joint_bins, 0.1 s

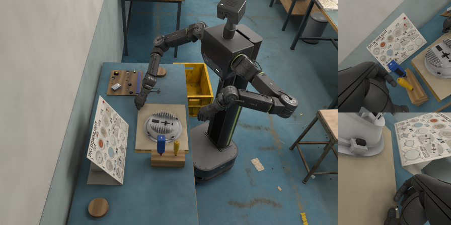R joints 46 45 -79 93 26 -38 36, 538 -169 -1, 13 -8 -99, 86 51 7, 7, tips 14 25 90, 15 54 92, 6 37 62, -8 35 53, -18 33 48. L joints 131 93 -117 127 90 -66 11, 419 328 321, 0 0 -100, -91 42 0, 25, tips 13 -13 105, 13 -65 105, 5 -36 63, -8 -34 55, -18 -33 50. Torso joints 787. Base. Camera 1116 1035 1410, -38 -56 -74, -86 51 5

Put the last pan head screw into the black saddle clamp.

128 128 128 129 128 127 128 23 128 128 128 128 128 128 128 128 128 128 128 128 128 128 128 128 128 128 128 128 128 128 81 128 128 128 128 128 128 128 128 128 128 128 128 128 128 128 128 128 128 128
